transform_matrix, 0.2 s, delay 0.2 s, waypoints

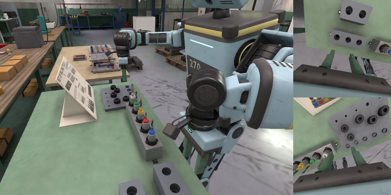R 417 -256 1044, 0 1 -100, -22 -98 -1, 56. L 378 401 1058, 0 0 -100, -1 -100 0, 46. Base. Camera 592 655 1413, -28 -83 -48, -95 32 1
right matrix: 0.976 -0.219 -0.002 0.417 -0.219 -0.976 0.012 -0.256 -0.004 -0.012 -1.000 1.044; gripper: 0.056
left matrix: 1.000 -0.011 -0.001 0.378 -0.011 -1.000 0.000 0.401 -0.001 0.000 -1.000 1.058; gripper: 0.046
base: 0.000 0.000 0.000

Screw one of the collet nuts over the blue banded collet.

right matrix: 0.958 -0.286 -0.007 0.422 -0.286 -0.958 0.007 -0.303 -0.009 -0.004 -1.000 1.021
left matrix: 1.000 0.000 0.001 0.378 0.000 -1.000 0.000 0.401 0.001 0.000 -1.000 1.058
